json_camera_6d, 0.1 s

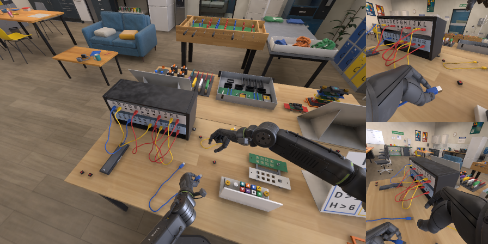R 124 99 592, -53 72 45, -41 -68 61, 18, tips 12 18 104, 13 60 105, 5 37 62, -8 34 56, -18 33 50. L 63 264 675, 60 20 77, 53 63 -57, 3, tips 13 -28 104, 13 -50 105, 5 -37 53, -9 -36 47, -18 -35 43. Base. Head 0 48. Camera 743, 0 -67 -75
{"right": {"position": [0.124, 0.099, 0.592], "rotation": [-0.743, -0.131, -0.656, -0.415, -0.679, 0.606], "gripper": 0.018, "thumb": [0.012, 0.018, 0.104], "index": [0.013, 0.060, 0.105], "middle": [0.005, 0.037, 0.062], "ring": [-0.008, 0.034, 0.056], "little": [-0.018, 0.033, 0.050]}, "left": {"position": [0.063, 0.264, 0.675], "rotation": [0.601, -0.751, -0.274, 0.528, 0.630, -0.570], "gripper": 0.003, "thumb": [0.013, -0.028, 0.104], "index": [0.013, -0.050, 0.105], "middle": [0.005, -0.037, 0.053], "ring": [-0.009, -0.036, 0.047], "little": [-0.018, -0.035, 0.043]}, "base": [0.000, 0.000, 0.000], "head": [-0.001, 0.839]}

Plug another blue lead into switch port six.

{"right": {"position": [0.113, 0.109, 0.610], "rotation": [-0.741, -0.119, -0.660, -0.431, -0.671, 0.604], "gripper": 0.017, "thumb": [0.013, 0.018, 0.104], "index": [0.013, 0.061, 0.105], "middle": [0.005, 0.037, 0.062], "ring": [-0.008, 0.034, 0.056], "little": [-0.018, 0.033, 0.050]}, "left": {"position": [0.062, 0.264, 0.675], "rotation": [0.601, -0.751, -0.274, 0.528, 0.630, -0.569], "gripper": 0.000, "thumb": [0.014, -0.040, 0.101], "index": [0.015, -0.038, 0.101], "middle": [0.005, -0.037, 0.053], "ring": [-0.009, -0.035, 0.047], "little": [-0.018, -0.035, 0.043]}, "base": [0.000, 0.000, 0.000], "head": [-0.001, 0.839]}
